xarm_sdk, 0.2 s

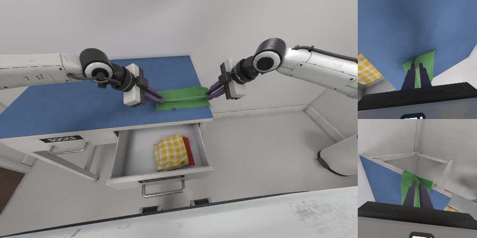R 544 -192 787, 44 30 -84, -88 -1 -47, 14. L 543 28 788, 36 -49 -80, 91 1 40, 14. Base. Head -7 52. Camera 145 -9 1147, 62 -7 -78, -12 -99 0
right.set_servo_cartesian([544.0, -192.3, 787.2, -151.0, 15.1, -81.3])
right.set_gripper_position(96)
left.set_servo_cartesian([543.2, 28.0, 788.2, 153.1, 26.6, 77.8])
left.set_gripper_position(95)
base.move(0.0, 0.0, 0.0)
head.move(-6.9, 51.7)

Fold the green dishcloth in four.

right.set_servo_cartesian([538.3, -193.2, 787.6, -151.0, 15.1, -81.3])
left.set_servo_cartesian([537.5, 28.0, 787.8, 153.1, 26.6, 77.8])
base.move(0.1, 0.0, 0.0)
